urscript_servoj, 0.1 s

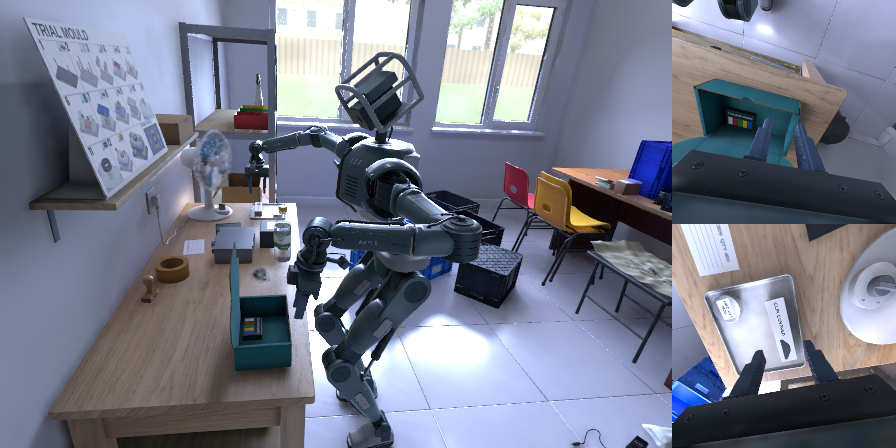R joints 107 73 -125 65 -78 75 -100, 434 -598 113, 0 0 -100, 100 -2 0, 53. L joints 91 103 -94 121 90 -76 18, 330 441 153, 18 -9 -98, 1 100 -9, 30. Torso joints 359. Base. Camera 412 1221 703, -19 -90 -38, -98 18 6
servoj([1.8621, 1.2822, -2.1759, 1.1363, -1.3542, 1.3155, -1.7537]) # right
rq_move(132) # right
servoj([1.5917, 1.7894, -1.6492, 2.1095, 1.5675, -1.3221, 0.3140]) # left
rq_move(185) # left
set_torso([0.359])
set_base([0.000, 0.000, 0.0000])

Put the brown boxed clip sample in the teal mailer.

servoj([1.8112, 1.2737, -2.1778, 1.1255, -1.3369, 1.2678, -1.7608]) # right
servoj([1.5919, 1.7873, -1.6485, 2.1091, 1.5672, -1.3234, 0.3157]) # left
